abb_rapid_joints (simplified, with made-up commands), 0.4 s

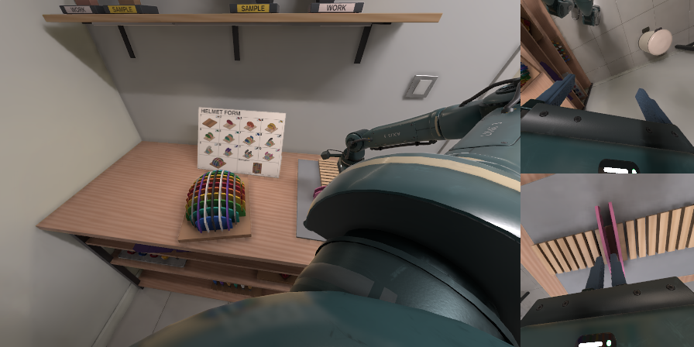R joints 46 109 -84 95 -78 53 -52, 217 -618 95, 0 0 -100, 57 -82 0, 13. L joints 169 73 -126 119 -51 115 -131, 271 330 458, 1 0 -100, 0 100 0, 110. Torso joints 469. Base. Head -45 41. Camera 89 -60 585, 54 -54 -65, -71 -71 0
T_ROB_R: MoveAbsJ [45.6,108.8,-84.4,95.3,-77.5,52.9,-52.1], v10, fine, tool0;
T_ROB_R: g_MoveTo 12.8;
T_ROB_L: MoveAbsJ [169.1,72.6,-125.6,119.5,-50.9,114.9,-131.4], v10, fine, tool0;
T_ROB_L: g_MoveTo 110.0;
Set_torso [468.6];
Set_base [0.0,0.0,0.0];
Set_head [-44.9,40.5];

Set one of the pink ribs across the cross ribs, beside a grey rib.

T_ROB_R: MoveAbsJ [45.1,107.8,-85.3,94.5,-77.7,51.5,-52.0], v30, fine, tool0;
Set_base [0.1,0.0,0.0];
